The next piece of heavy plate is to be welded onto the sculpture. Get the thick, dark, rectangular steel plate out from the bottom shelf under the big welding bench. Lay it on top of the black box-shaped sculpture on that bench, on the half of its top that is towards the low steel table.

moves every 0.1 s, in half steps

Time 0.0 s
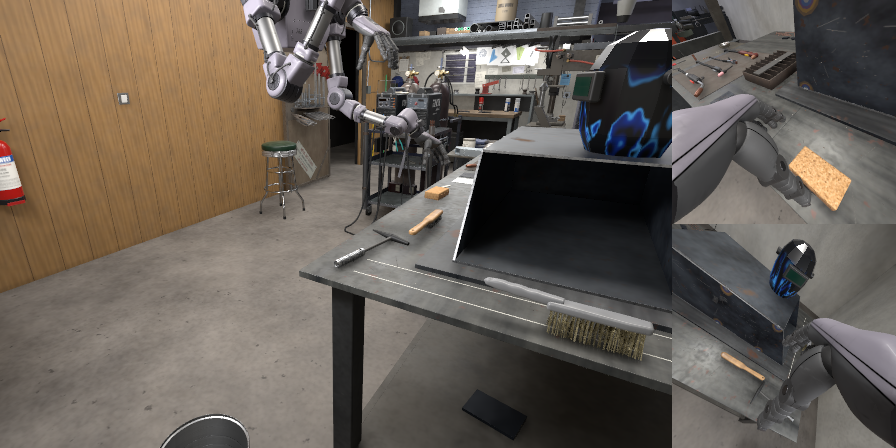C521 R532489559500600500584500446096t515488623i526605624m505606625r484606622l460602603e460503568 L607581649513590459408495460096t515512623i526395624m505394625r484394622l460398603e506518693

hold
Lt500502500i500498499m500499500
Lt500508497i501490495m500494497r500497499l500499500
Lt500517491i502480488m500487492r499489494l499494496
Lt500521487i503475482m500480486r498480487l498489492
Lt500517488i502480483m500481485r498480484l496482485
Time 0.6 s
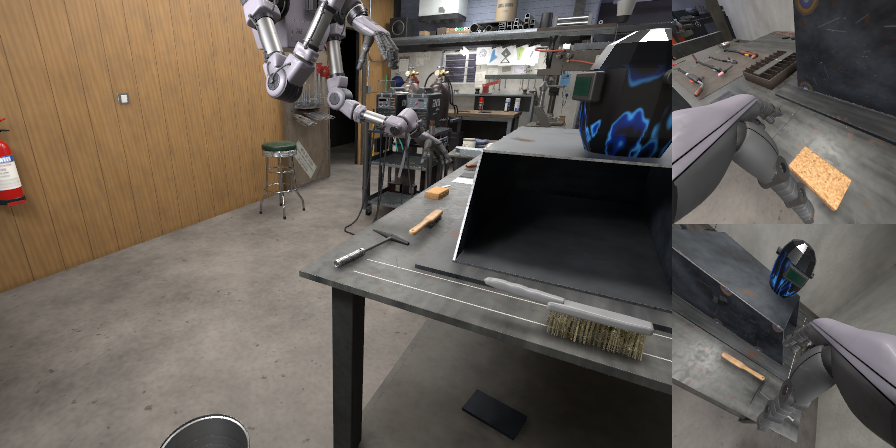C521 R532489559500600500584500446096t515488623i526605624m505606625r484606622l460602603e460503568 L607581649513590459408495460096t515524618i527383619m505385620r483387618l460396602e506518693

Lm500488490r499487489l496483484
Lt500505495m500492493r499494494
Lr499495496l499495494
Lt500501499i500501500m500499500r500499499
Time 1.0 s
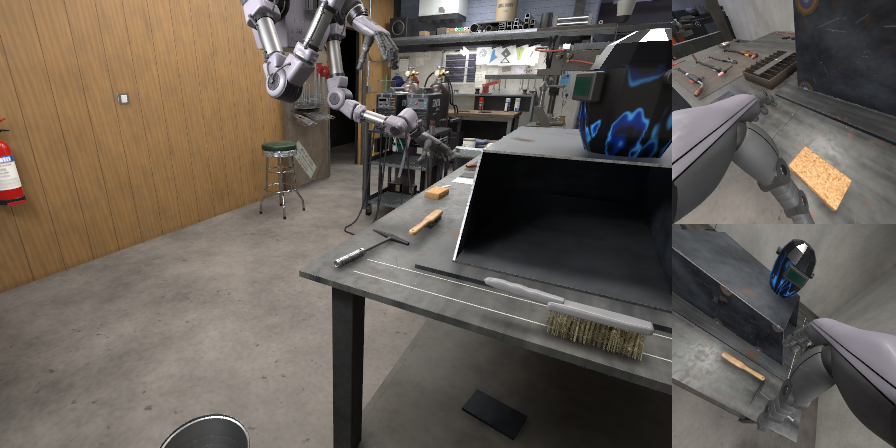C521 R532489559500600500584500446096t515488623i526605624m505606625r484606622l460602603e460503568 L607581649513590459408495460096t515537607i529368605m505368607r481370605l456378586e506518693

R498510502502500496500 L498500502t500497502i500504504m500505504r500503503l500501502
R497524506503498490500 L495500507498498500500i500502502m500502501
R489538513505496489500 L487500511498496498500t500487509i500507505m500504502
R484544520507496493500 L484500516498494498500t500499501i500501501m500502502
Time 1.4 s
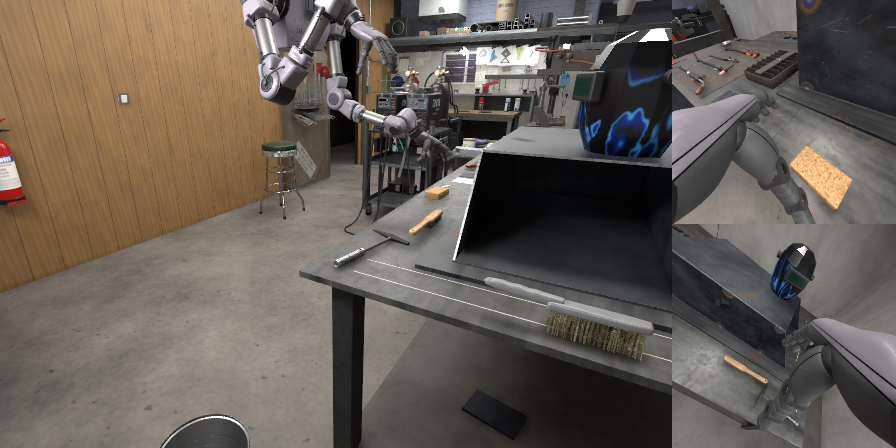C521 R531493560505600502585496447096t515488623i526605624m505606625r484606622l460602603e453505568 L606581650514590458409495459096t515533610i529372608m505370608r482372607l456379587e504519694

R479548526510498497500 L480500518498492498500t500496503i500503502m500502502
R471550533512498501500 L480500522498492498500t500505496i500499500
R464554540515496505500 L474502525498490498500
R460558544515496509500 L475500527496490496500
